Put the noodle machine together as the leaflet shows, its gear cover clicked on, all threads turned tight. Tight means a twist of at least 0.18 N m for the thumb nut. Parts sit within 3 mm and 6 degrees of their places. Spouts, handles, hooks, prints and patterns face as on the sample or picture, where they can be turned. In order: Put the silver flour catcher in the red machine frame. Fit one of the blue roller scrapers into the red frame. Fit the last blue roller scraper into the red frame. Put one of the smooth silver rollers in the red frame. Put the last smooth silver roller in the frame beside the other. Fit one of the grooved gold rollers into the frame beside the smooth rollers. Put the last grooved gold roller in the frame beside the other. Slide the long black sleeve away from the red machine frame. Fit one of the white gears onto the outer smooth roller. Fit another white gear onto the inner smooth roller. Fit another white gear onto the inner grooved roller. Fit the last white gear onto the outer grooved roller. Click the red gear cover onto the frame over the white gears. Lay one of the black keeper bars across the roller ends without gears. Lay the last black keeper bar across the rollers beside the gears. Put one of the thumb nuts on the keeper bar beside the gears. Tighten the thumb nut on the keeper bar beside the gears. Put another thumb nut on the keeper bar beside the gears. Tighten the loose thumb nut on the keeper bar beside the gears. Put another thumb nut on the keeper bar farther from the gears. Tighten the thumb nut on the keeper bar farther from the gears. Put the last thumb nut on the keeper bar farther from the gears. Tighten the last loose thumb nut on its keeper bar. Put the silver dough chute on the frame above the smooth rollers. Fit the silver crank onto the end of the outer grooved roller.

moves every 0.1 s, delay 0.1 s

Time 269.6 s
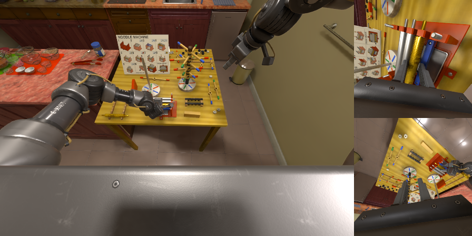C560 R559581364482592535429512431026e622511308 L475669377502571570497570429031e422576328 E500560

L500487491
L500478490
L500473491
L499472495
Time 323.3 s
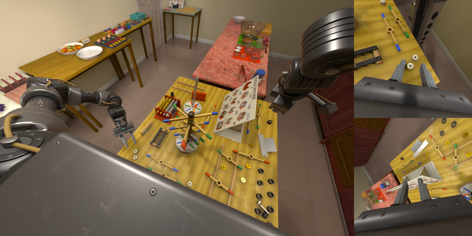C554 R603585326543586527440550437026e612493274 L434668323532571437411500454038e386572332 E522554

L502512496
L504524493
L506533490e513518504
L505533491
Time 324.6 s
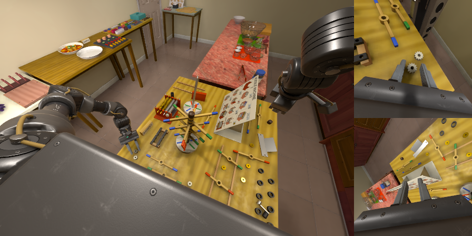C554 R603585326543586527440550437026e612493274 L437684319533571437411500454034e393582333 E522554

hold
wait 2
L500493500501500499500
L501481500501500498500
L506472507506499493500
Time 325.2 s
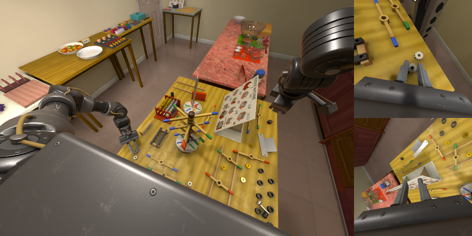C554 R603585326542586527440549437026e612493274 L437683319533571438411501454023e391580333 E522554

L516470519514499485500
L524476530521498479500
L531484539525498476500
L534492543527498477500
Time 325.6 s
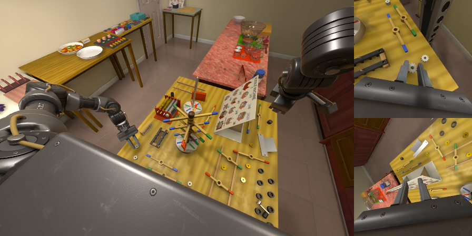C554 R603585327543586527440550437026e612493274 L444673327548574452415527456023e381573327 E522554

L535497546529498479500e492502491
L535499547530497480500e496507493
L534500547532497481500e499511494
L533500546533496484500
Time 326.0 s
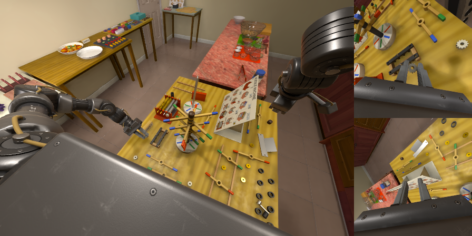C554 R603585326542586527440549437026e612493274 L457671344570569481429564471023e379575324 E522554

L532501546534495486500
L531500546533494488500
L528500544532494490500
L525499540529494492500
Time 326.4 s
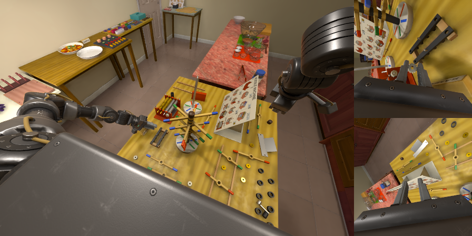C554 R603585327543586527440550437026e612493274 L468671359581558509442581497023e381582323 E522554

L520500535526494494500
L516500529520495496500
L512500524514496498500e515515504
L509500516507498499500
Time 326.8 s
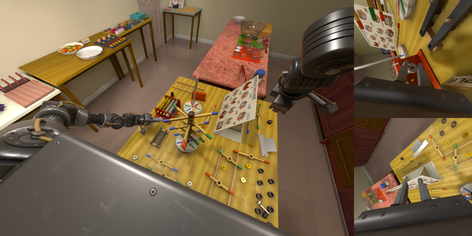C554 R603585326542586527440550437026e612493274 L477671374584543534449583523023e388593323 E522554

hold
hold
L500500500
hold
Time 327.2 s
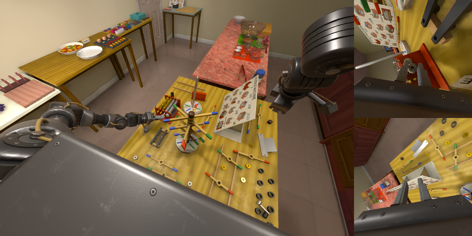C554 R603585326542586527440549437026e612493274 L479670377584541537449582525023e389593324 E522554

L500500501
L501500503501500500500
L501500505
L502500506501500501500
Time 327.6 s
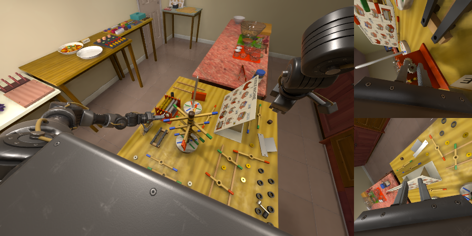C554 R603585327543586527440550437026e612493274 L479671378584541537449582526023e390594324 E522554

L502500506
L503500505
L503500505
L504499506
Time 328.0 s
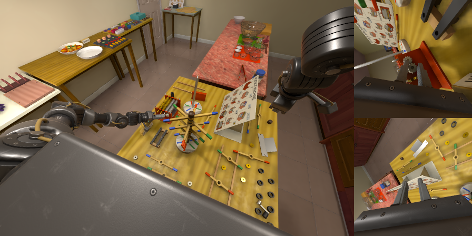C554 R603585327543586527440550437026e612493274 L479671380583541537448581526023e391594325 E522554

L504499508
L504499509
L504499509
L504499509
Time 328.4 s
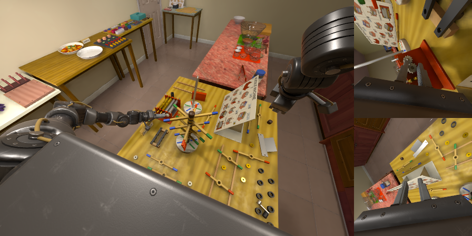C554 R603585327543586527440550437026e612493274 L481671382583541537448581526023e393594326 E522554

L504499507
L503499506
L502499503
L500499501
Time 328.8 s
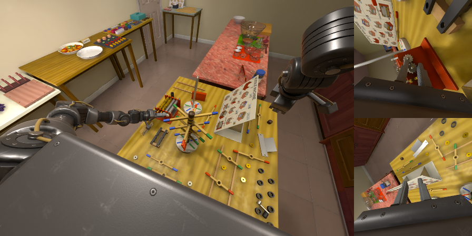C554 R603585327543586527440550437026e612493274 L481671384583541537448581526023e394595327 E522554

L500499500
hold
hold
hold
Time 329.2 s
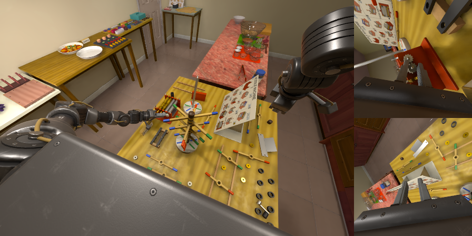C554 R603585326543586527440550437026e612493274 L481671383583541537448581526023e393595326 E522554

L500500500500499500510
L500500500500499500507
hold
hold
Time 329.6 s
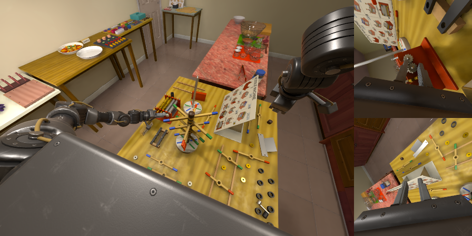C554 R603585326543586527440550437026e612493274 L481671383583541538448581526030e393595326 E522554

L497498496
L491495490
L486489486
L484483486
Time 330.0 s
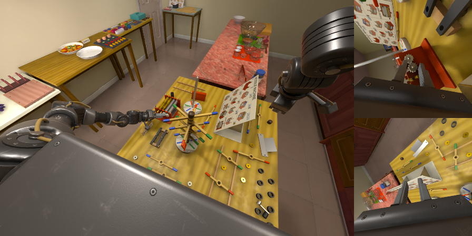C554 R603585326542586527440549437026e612493274 L478669380583541538448581526030e389593324 E522554

L486479489
L488481493
L492486496
L496493498
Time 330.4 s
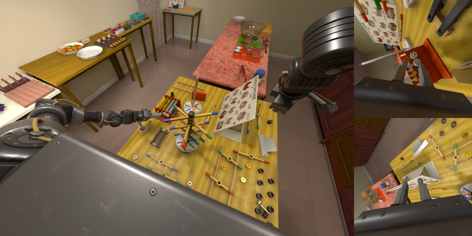C554 R603585327543586527440550437026e612493274 L473662377583541538448581526030e383587322 E522554

hold
hold
hold
hold
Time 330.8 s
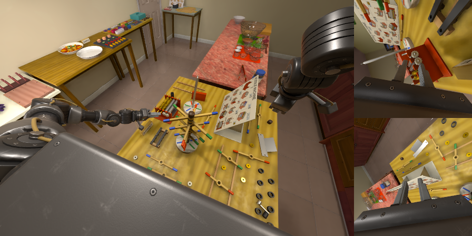C554 R603585326543586527440550437026e612493274 L473661377583541538448581526030e382586322 E522554

hold
L496500490494503502508
L490500480487505504500
L483499469479507507500e487472502
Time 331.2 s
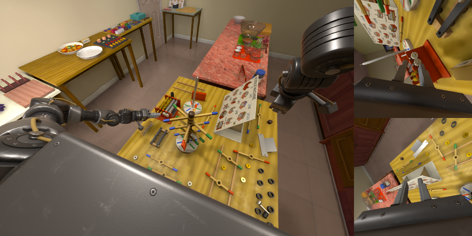C554 R603585326542586527440550437026e612493274 L471661374583546532446582521030e380583322 E522554

L479499461475508509500e487469502
L476499456472509511500
L474499453471509513500
L473499452470508515500
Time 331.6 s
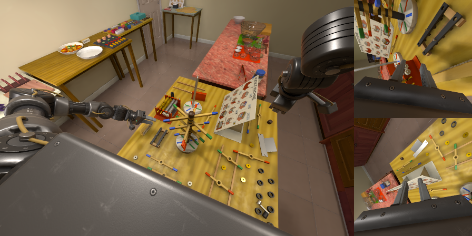C554 R603585327543586527440550437026e612493274 L463661358577563505437577499038e376573322 E522554

L473498452470508517500
L472499452471507519500
L472499452472507520500
L472500452473506521500e512494515
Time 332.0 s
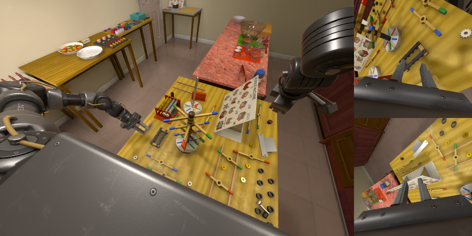C554 R603585326543586527440550437026e612493274 L452661340559575472420556480038e376568324 E522554

L472501453474506522500
L474502455476506522500
L476505459479506522500
L481508466482506519500
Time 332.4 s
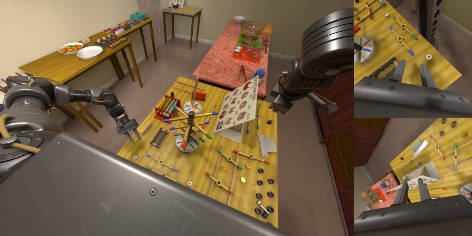C554 R603585326543586527440550437026e612493274 L442662323535576445407524473038e382568330 E522554

L485511472486505517500
L491513480490503513500
L495514486493502510500
L498510493
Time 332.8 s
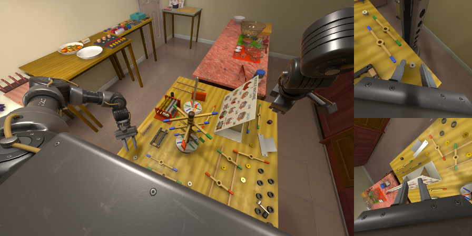C554 R603585326543586527440550437026e612493274 L437666314518571432403502476038e389573334 E522554

L500504497
L500500499500501500500
hold
hold
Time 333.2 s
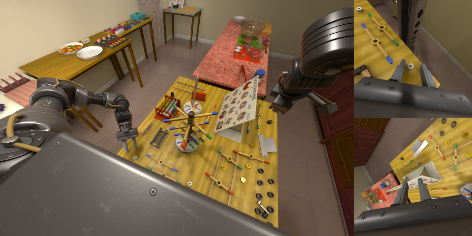C554 R603585327543586527440550437026e612493274 L437667314516571431403500477038e391574335 E522554

L501512497
L502524493
L503533490e513519502
L502534490
